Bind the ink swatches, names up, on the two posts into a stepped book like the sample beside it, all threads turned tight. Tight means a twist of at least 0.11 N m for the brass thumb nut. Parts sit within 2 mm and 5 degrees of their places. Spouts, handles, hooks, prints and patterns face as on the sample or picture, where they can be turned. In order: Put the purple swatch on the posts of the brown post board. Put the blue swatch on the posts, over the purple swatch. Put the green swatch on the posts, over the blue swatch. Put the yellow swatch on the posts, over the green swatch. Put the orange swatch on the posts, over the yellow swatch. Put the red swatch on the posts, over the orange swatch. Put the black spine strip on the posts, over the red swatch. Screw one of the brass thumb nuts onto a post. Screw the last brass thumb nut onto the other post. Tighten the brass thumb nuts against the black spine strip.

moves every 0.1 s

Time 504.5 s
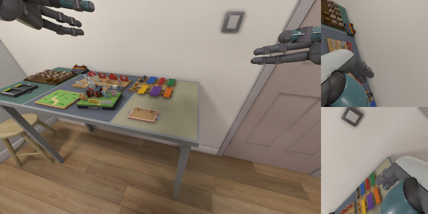C538 R570515324408516536539542582119t521486652i530630654m506630655e658586230 L446501353572521566569467436119t521513652i530370654m506370654e352565279

hold
R500497500e504492495 L500496499e505502504
R500489499e509477486 L500489499e512503510
R500480498e511465481 L500481499e518500513
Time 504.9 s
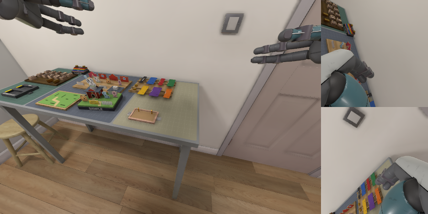C538 R570514324408516535539542582119t521486652i530630654m506630655e660584228 L446500353572520566569467435119t521513652i530370654m506370654e354569282

R500475498e510460482 L500475498e520495514
R501474500e509460486 L500473499e520491515
R501475501e507462488 L500475501e520490515
R500479501e506466489 L501479502e520493512
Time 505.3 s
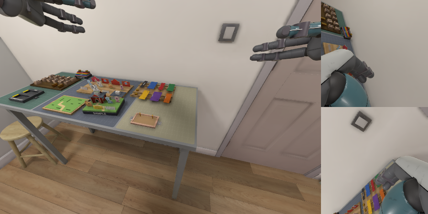C538 R570513327408516535539542582119t521486652i530630654m506630655e664577225 L446499356572520566569467435119t521513652i530370654m506370654e363575291

R500485501e504472487 L501486502e518498508
R501494501e504482488 L500495502e518505508
Re503492493 Le512507506
L501501501
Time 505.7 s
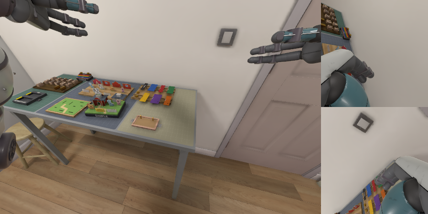C538 R571515328408516535539542582119t521486652i530630654m506630655e666573222 L447502357572521566569467435119t521514652i530370654m506370654e370581295

hold
hold
hold
B500501500
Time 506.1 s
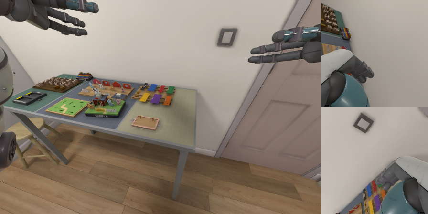C538 R571515328408516535539542582119t521486652i530630654m506630655e666573222 L447501357572520566569467435119t521514652i530370654m506370654e371581296

B500504500
B500507500
B500510500
B500513500
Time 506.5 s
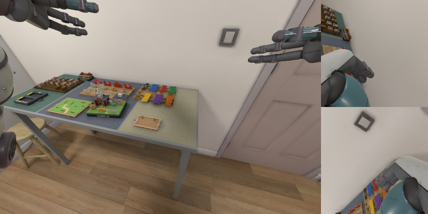C538 R571515328408516535539542582119t521486652i530630654m506630655e667573221 L447501357572521566569467435119t521514652i530370654m506370654e371581296

B499516500
B499519500
B499521500
B500524500
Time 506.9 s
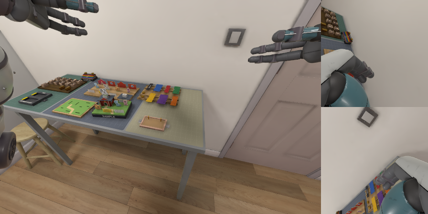C538 R571515328408516535539542582119t521486652i530630654m506630655e667573221 L447501357572520566569467435119t521514652i530370654m506370654e372581296

B500526500
B499529500
B499531500
B499532500
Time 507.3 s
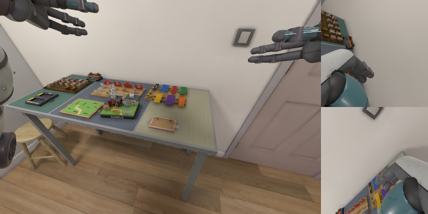C538 R571515328408516535539542582119t521486652i530630654m506630655e668573221 L447501357572520566569467435119t521514652i530370654m506370654e372581295

B499534500
B499536500
B500537500
B500537500
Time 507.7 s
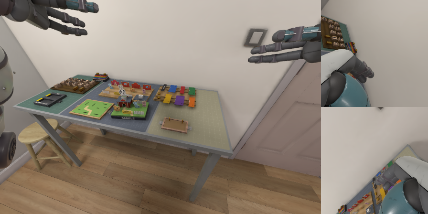C538 R571515328408516535539542582119t521486652i530630654m506630655e668573221 L447501357572520566569467435119t521514652i530370654m506370654e373581295

B499538500
B499539500
B499539500
B499539500
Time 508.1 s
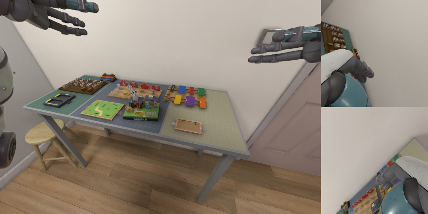C538 R571515328408516535539542582119t521486652i530630654m506630655e668573221 L447501357572520566569467435119t521514652i530370654m506370654e373581295

B499539500
B499539500
B499538500
L500500500 B499537500
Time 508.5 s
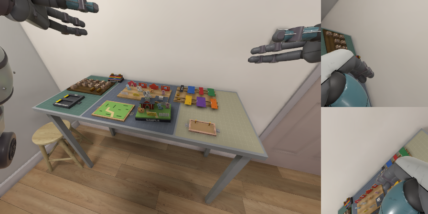C538 R571515328408516535539542582119t521486652i530630654m506630655e668573221 L447501357572520566569467435119t521514652i530370654m506370654e373581295

B499535500
B499534500
B499532500
B500530500
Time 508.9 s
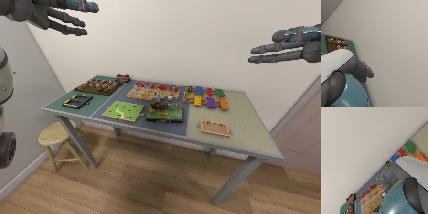C538 R571515328408516535539542582119t521486652i530630654m506630655e668573221 L447501357572520566569467435119t521514652i530370654m506370654e372581295

B500528500
B499526500
B499524500
B499522500
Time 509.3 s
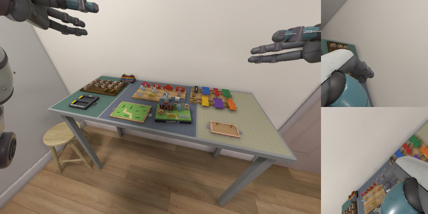C538 R571515328408516535539542582119t521486652i530630654m506630655e667573221 L447501357572520566569467435119t521514652i530370654m506370654e372581295

B500519500
B500516500
B500513500
B500509500
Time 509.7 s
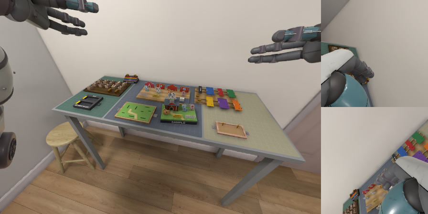C538 R571515328408516535539542582119t521486652i530630654m506630655e667573221 L447501357572520566569467435119t521514652i530370654m506370654e371581295

B500506500
B500504500
hold
hold
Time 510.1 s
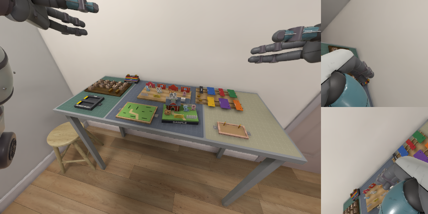C538 R571515328408516535539542582119t521486652i530630654m506630655e666573222 L447501357572520566569467435119t521514652i530370654m506370654e371581296

hold
hold
Ri499500500m500494500
Ri496500500m500465495
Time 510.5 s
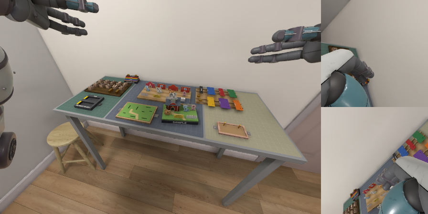C538 R571515328408516535539542582119t521486652i529630654m506625654e666573222 L447501357572520566569467435119t521514652i530370654m506370654e371581296

Ri494500499m501435470
Ri493500499m502438449
Rm503465448
Rm502489469
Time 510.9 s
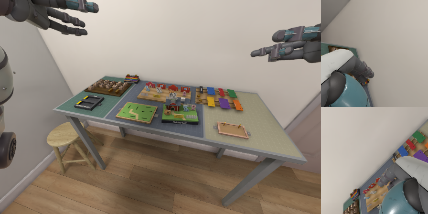C538 R571515328408516535539542582086t521486652i522629653m508556600e666573222 L447501357572520566569467435119t521514652i530370654m506370654e371581296

hold
Rm500499496
hold
R501501502499501499500t500502501i500491502
R503504507495506495500t500506501i500487502
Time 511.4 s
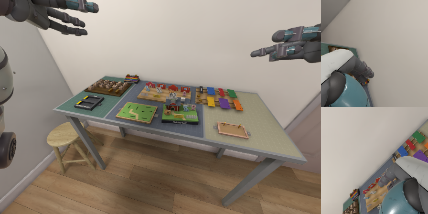C538 R571515329408516536539543581084t521486652i522627653m508555593e666572222 L447501357572520566569467435119t521514652i530370654m506370654e371581296

R505507514492511491500t500509501i500486501
R507510520492513490500t500511501i500489500
R510514526492512490500t500511501i500490500
R513519533491512490500i500490500
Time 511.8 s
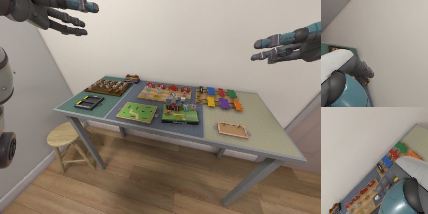C538 R575520337419533548558545568062t522500655i522610654m508555593e666565231 L447501357572520567569467436119t521514652i530370654m506370654e371581296

R514522537491513490500t500504498i500494500
R514524538491513490500t500506499i500494500
R514524538491513489500t500509499i500496500
R514525538491513489500t500510500
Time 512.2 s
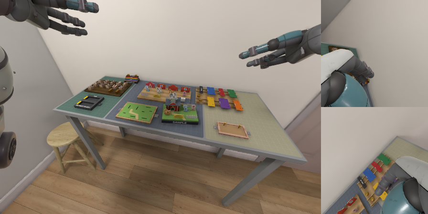C538 R582531354434551556575543549050t522507653i522601654m508555593e660564247 L447501357572521567569467436119t521514652i530370654m506370654e371581296

R513526538491513489500t500503500i500497500
R513527538491513490500t500511500i501488499m500500498
R513527538491513490500t500502500i499500500m500500501e481494534
R512528537491513489500t500503500i500503500m500500501
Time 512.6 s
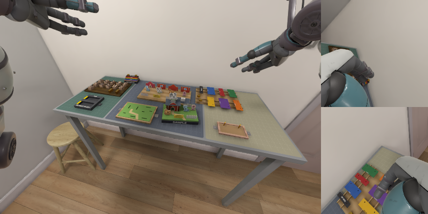C538 R589543371454567558589537528037t522517653i522594654m508554592e653562262 L447501357572521567569467436119t521514652i530370654m506370654e371581296

R512529537491513489500
R511531536491513490500i500502500e479493530
R511532535492513490500e483483526
R511533534492513489500e480487527
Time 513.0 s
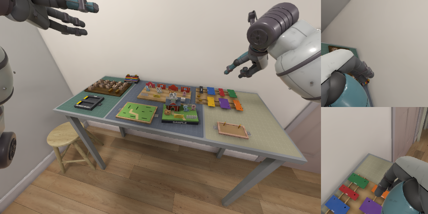C538 R595557386475580554597525506040t522516653i522600654m508555593e644558275 L447501357572521567569467436119t521514652i530370654m506370654e371581296

R510535531491513489500e475496529
R507535526491512490500
R504533520491512490500e475495525
R500527513492512490500e480473523
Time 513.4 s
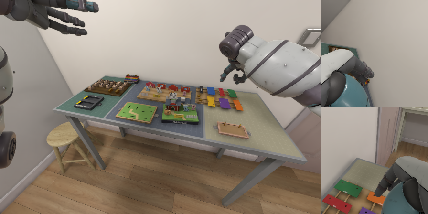C538 R600572397497589545598510486040t522516653i521600654m508555593e633556286 L447501357572521567569467436119t521514652i530370654m506370654e371580295

R499519506493511490500e485461518
R501508501496507494500e492474509
Re498491502
hold
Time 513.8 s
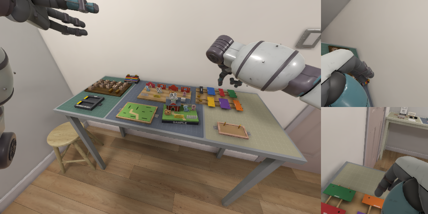C538 R601577399511592539597500475040t522516653i521600654m508555593e630545291 L447502357572520566569467435119t521514652i530370654m506370654e371581295

hold
R501509500i500499500
R502518498
R503527497
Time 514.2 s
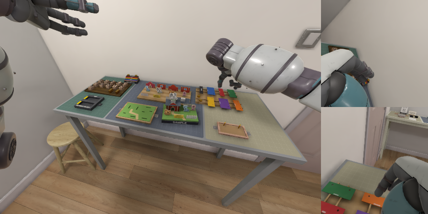C538 R601581398510592539597500475040t522516653i521599654m508555593e630548290 L447501357572520566569467435119t521514652i530370654m506370654e371581296

R504530497e504511496
R504530498
R503524498
R501518498
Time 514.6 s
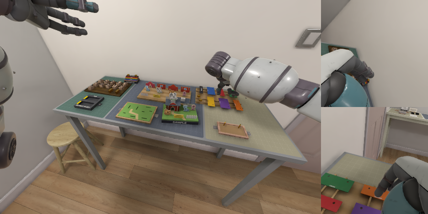C538 R602593397510592539597500475040t522516653i522599654m508555593e632553289 L447501357572520566569467435119t521514652i530370654m506370654e371581296

R501513499500501501500
R500507500
R500502501500500500500
hold
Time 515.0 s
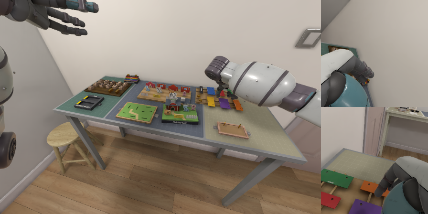C538 R603596397510592539597500474040t522516653i522599654m508555593e632555288 L447501357572520566569467435119t521514652i530370654m506370654e371581296

hold
R501512499
R501523499e500507499
R501524499
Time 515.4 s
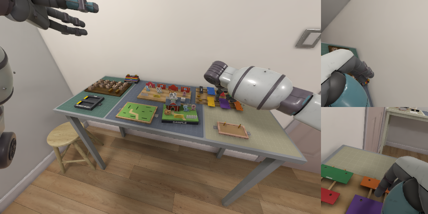C538 R603603397510592539597500474040t522516653i522599654m508555593e632557288 L447501357572520566569467435119t521514652i530370654m506370654e371581296

R501516500
R500508500
R500502500
hold
hold
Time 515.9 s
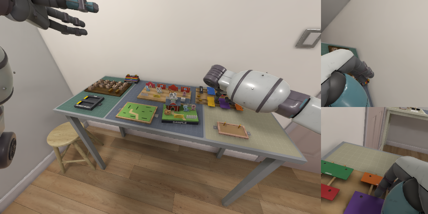C538 R603606397510592539597500474040t522516653i522599654m508555593e632558288 L447501357572520566569467435119t521514652i530370654m506370654e371581296

R500501500
R500502500
hold
hold
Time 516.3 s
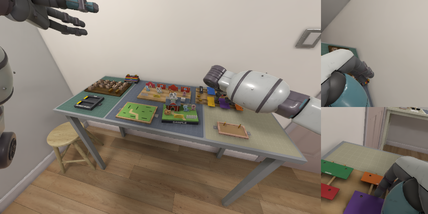C538 R603606397510592539597500474040t522516653i522599654m508555593e632559288 L447501357572520566569467435119t521514652i530370654m506370654e371581296

hold
R500501500
R500502500
hold
hold
